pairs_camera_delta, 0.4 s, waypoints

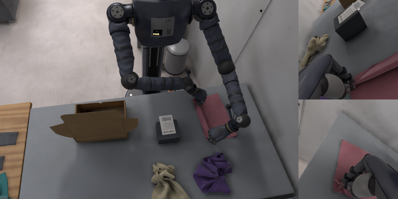R 301 -1 1350, -3 49 87, 100 4 1, 0, tips 14 44 124, 22 51 126, 5 50 127, -12 47 122, -28 49 109. L 354 213 1230, -4 50 87, 96 -22 17, 0, tips 16 -39 125, 21 -51 126, 3 -46 125, -13 -47 122, -28 -49 109. Base. Camera 1196, 3 -49 -87

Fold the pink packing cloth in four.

R: position x=+2 y=+2 z=+4 rotation rx=-0.1 ry=+0.1 rz=+0.0 thumb thumb_x=+5 thumb_y=+32 thumb_z=-17 index index_x=-3 index_y=-21 index_z=-10 middle middle_x=+0 middle_y=-12 middle_z=-7 little little_x=+0 little_y=+0 little_z=+0 | L: position x=+2 y=+2 z=+4 rotation rx=+0.4 ry=+0.8 rz=-0.4 thumb thumb_x=+4 thumb_y=-35 thumb_z=-18 index index_x=-2 index_y=+21 index_z=-10 middle middle_x=+1 middle_y=+9 middle_z=-5 ring ring_x=+0 ring_y=+0 ring_z=+0 little little_x=+0 little_y=+0 little_z=+0 | base forward=+0 left=+0 turn_left=+0.0
